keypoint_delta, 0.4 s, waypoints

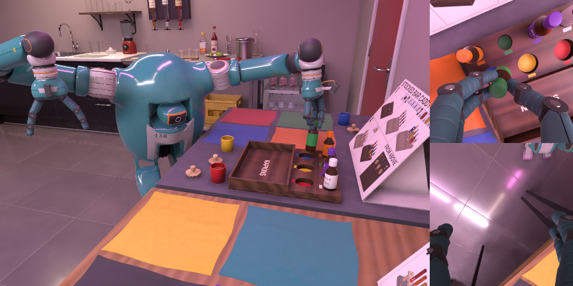R -470 292 856, 0 100 0, 93 0 37, 126, tips 0 -75 146, 12 74 147, -12 74 147. L 315 335 946, 12 99 -10, -66 0 -75, 10, tips 0 14 145, 12 -13 147, -12 -14 146. Base. Camera 485, -1 38 92, 100 2 0

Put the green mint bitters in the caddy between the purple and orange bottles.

R500500500 L514504481505499505493499489t500486494i500514495m500513495
